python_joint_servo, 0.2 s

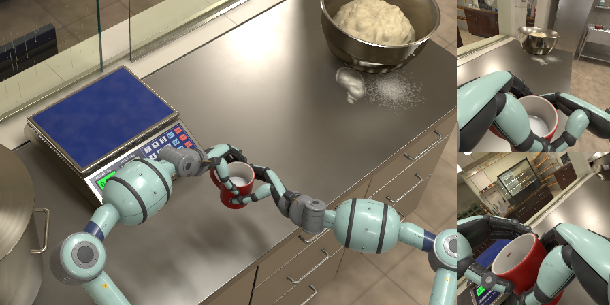R joints 107 22 -99 103 -142 35 -31, 581 149 185, 8 92 -39, 100 -9 -1, 70, tips 15 2 125, 21 87 125, 4 87 125, -13 86 121. L joints -41 132 52 97 136 -38 33, 578 148 223, -11 -63 -77, -98 17 0, 70, tips 16 -5 124, 21 -89 125, 4 -91 125, -13 -88 122. Torso joints 267. Camera -562 249 1675, 64 -4 -77, 4 -100 8
right.servo_j([1.869, 0.384, -1.729, 1.801, -2.479, 0.607, -0.536])
right.gripper.move(0.070)
right.move_thumb(0.015, 0.002, 0.125)
right.move_index(0.021, 0.087, 0.125)
right.move_middle(0.004, 0.087, 0.125)
right.move_ring(-0.013, 0.086, 0.121)
left.servo_j([-0.709, 2.298, 0.900, 1.692, 2.377, -0.665, 0.575])
left.gripper.move(0.070)
left.move_thumb(0.016, -0.005, 0.124)
left.move_index(0.021, -0.089, 0.125)
left.move_middle(0.004, -0.091, 0.125)
left.move_ring(-0.013, -0.088, 0.122)
torso.move(0.267)

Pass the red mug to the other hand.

right.servo_j([1.868, 0.385, -1.727, 1.805, -2.483, 0.612, -0.533])
right.gripper.move(0.055)
right.move_thumb(0.015, 0.019, 0.125)
right.move_index(0.021, 0.077, 0.125)
right.move_middle(0.004, 0.082, 0.125)
right.move_ring(-0.012, 0.083, 0.121)
left.servo_j([-0.708, 2.299, 0.899, 1.693, 2.375, -0.662, 0.578])
left.gripper.move(0.056)
left.move_thumb(0.017, -0.039, 0.119)
left.move_index(0.021, -0.071, 0.124)
left.move_middle(0.004, -0.080, 0.124)
left.move_ring(-0.012, -0.083, 0.122)
